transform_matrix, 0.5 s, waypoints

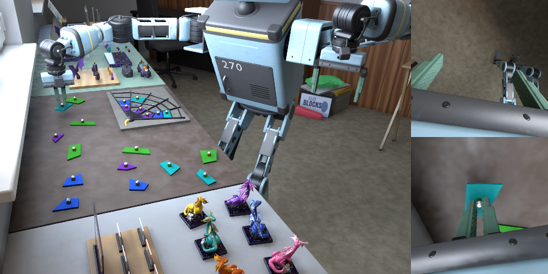R 603 -542 857, 0 -1 -100, -87 50 0, 11. L 368 429 1050, 0 0 -100, 0 -100 0, 110. Base. Camera 1369 626 1388, -75 -48 -46, -55 84 3
right matrix: -0.499 -0.867 -0.002 0.603 -0.867 0.499 -0.007 -0.542 0.007 -0.001 -1.000 0.857; gripper: 0.011
left matrix: 1.000 0.000 0.000 0.368 0.000 -1.000 0.000 0.429 0.000 0.000 -1.000 1.050; gripper: 0.110
base: 0.000 0.000 0.000

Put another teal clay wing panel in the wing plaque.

right matrix: 0.128 -0.992 -0.002 0.513 -0.992 -0.128 -0.001 -0.511 0.000 0.002 -1.000 0.876; gripper: 0.008
